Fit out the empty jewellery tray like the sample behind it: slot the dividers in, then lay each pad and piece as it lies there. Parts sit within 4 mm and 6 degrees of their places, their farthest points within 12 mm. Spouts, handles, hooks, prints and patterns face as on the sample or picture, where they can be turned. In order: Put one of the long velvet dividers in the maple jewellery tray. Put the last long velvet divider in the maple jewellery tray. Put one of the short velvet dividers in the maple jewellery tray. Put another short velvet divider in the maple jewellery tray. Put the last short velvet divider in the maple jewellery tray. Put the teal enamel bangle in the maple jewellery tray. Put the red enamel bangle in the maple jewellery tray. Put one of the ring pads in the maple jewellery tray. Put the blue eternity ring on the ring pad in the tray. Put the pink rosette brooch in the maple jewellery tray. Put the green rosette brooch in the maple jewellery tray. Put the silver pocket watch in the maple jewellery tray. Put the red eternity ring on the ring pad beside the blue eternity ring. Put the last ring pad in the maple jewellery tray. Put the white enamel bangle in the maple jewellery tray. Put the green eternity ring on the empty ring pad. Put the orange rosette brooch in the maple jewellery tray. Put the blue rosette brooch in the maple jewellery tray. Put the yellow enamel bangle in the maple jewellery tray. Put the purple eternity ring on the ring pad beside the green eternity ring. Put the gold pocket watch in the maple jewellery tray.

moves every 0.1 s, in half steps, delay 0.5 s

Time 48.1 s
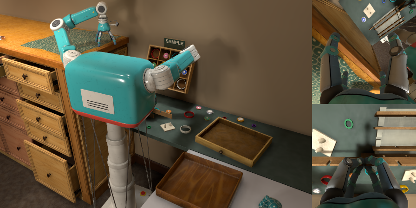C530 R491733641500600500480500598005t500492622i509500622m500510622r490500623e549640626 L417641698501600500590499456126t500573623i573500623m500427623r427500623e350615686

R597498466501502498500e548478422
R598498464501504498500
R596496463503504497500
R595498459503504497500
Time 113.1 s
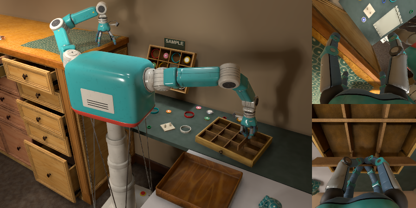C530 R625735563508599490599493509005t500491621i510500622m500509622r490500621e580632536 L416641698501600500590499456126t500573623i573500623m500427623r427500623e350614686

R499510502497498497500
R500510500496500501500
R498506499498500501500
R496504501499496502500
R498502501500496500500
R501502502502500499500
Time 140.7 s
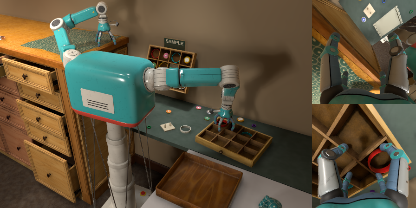C530 R601744601500600500565500576095t500446623i554500623m500554623r446500623e585641553 L416641698501600500590499456126t500573623i573500623m500427623r427500623e350614686

R500508500
R500508500
R498504499
R498500499
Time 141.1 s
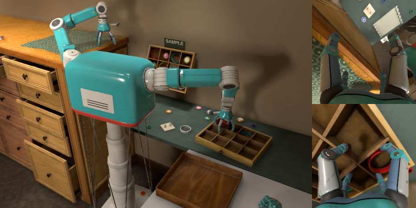C530 R601747601500600500565500576095t500446623i554500623m500555623r446500623e585642554 L416641698501600500590499456126t500573623i573500623m500427623r427500623e350614686

hold
hold
Rt500495500i501500501m500499501r495500500
Ri502500501m500500501
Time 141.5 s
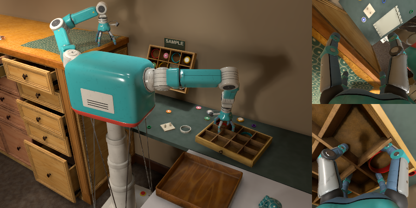C530 R601749601500600500565500576094t500446623i554500623m500554623r446500623e585644554 L416641698501600500590499456126t500573623i573500623m500427623r427500623e350614686

Ri503500501m500501501
Ri503500500m500501500
Ri503500499m500501500
Ri504500499m500501500
Rm500502499
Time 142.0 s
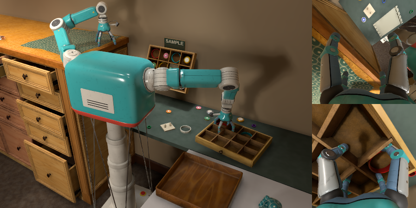C530 R601749601500600500565500576098t500444623i554500624m500555623r444500623e585644554 L417641698501600500590499456126t500573623i573500623m500427623r427500623e350614686

Ri505500499m500502499
Ri506500498m500503499
Rm500504499
Ri507500498
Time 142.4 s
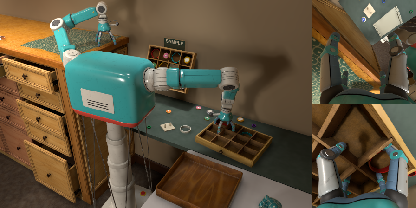C530 R601749601500600500565500576101t500441623i555500624m500556624r442500623e585644554 L417641698501600500590499456126t500573623i573500623m500427623r427500623e350614686

R498490501m500505499
R498472501i508500498
R499460502m500505499
R500474500i506500499m500502500
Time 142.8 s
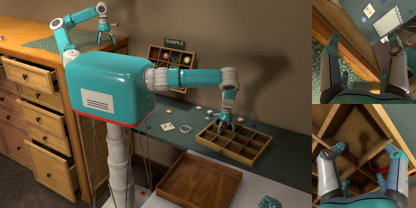C530 R601749601500600500565500576101t500441623i555500624m500556624r442500623e585644554 L417641698501600500590499456126t500573623i573500623m500427623r427500623e350614686

Ri502500500m500499500
Ri497500501
Ri496500501
R489488501t500507500i491500501m500493500r507500500
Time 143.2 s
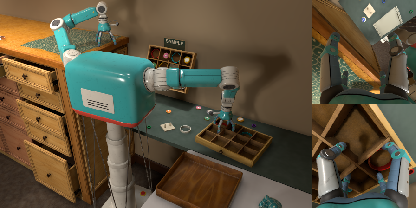C530 R601745602500600500565500576105t500441623i561500622m500560623r442500623e585641552 L416641698501600500590499456126t500573623i573500623m500427623r427500623e350614686

R465464505497494503500t500511500i486500500m500487500r512500500
R438454511495488509500t500510500i487500500m500487500r512500500
R414466523497482512500t500506500i488500500m500487500r512500500
R400484529496480513500t500504500i487500500m500487500r512500500e502496530
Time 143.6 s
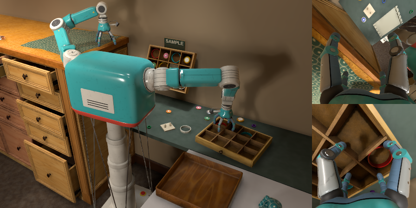C530 R601744602500600500565500576105t500441623i561500623m500559623r442500623e585641552 L417641698501600500590499456126t500573623i573500623m500427623r427500623e350614686

R396494534496480515500t500504500i488500500m500488500r512500500
R398496537496480515500t500506500i488500500m500488500r512500500
R398498537497478516500t500509500i488500500m500488500r512500500
R396498534497480516500t500512500i488500500m500488500r512500500
